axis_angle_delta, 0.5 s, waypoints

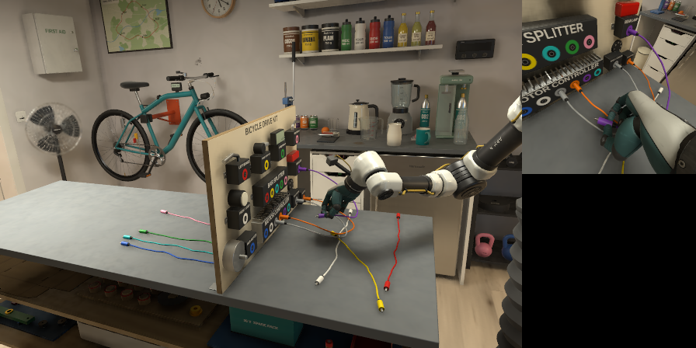R 431 -504 90, 49 6 -87, -14 -98 -14, 1, tips 18 35 106, 19 56 108, 6 45 63, -10 42 56, -22 42 51. Base. Camera 859 477 560, -22 -93 -29, -97 25 -5

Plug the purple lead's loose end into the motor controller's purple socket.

position: -0.5 -4.3 0.7; rotation: 0.02 0.01 -1.00 25.7; gripper: 0.0; thumb: 0.1 1.1 -0.6; index: 0.2 -1.0 -0.6; middle: 0.0 0.0 0.0; ring: -0.1 0.0 0.1; little: 0.0 0.0 0.0
base: 0.0 0.0 0.0
